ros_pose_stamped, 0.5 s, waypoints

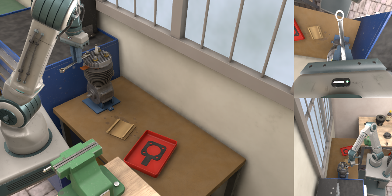R 350 188 281, 0 1 -100, -42 91 1, 13. Base. Camera -38 -881 943, 45 65 -61, 83 -56 2
pose: {position: {x: 0.3503, y: 0.1882, z: 0.2812}, orientation: {x: 0.216, y: -0.976, z: -0.003, w: 0.001}}
gripper: {position: 0.0127}
base: {forward: 0.0000, left: 0.0000, turn_left: 0.000}

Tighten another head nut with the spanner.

pose: {position: {x: 0.3590, y: 0.1971, z: 0.2782}, orientation: {x: 0.216, y: -0.976, z: -0.003, w: 0.001}}
gripper: {position: 0.0000}
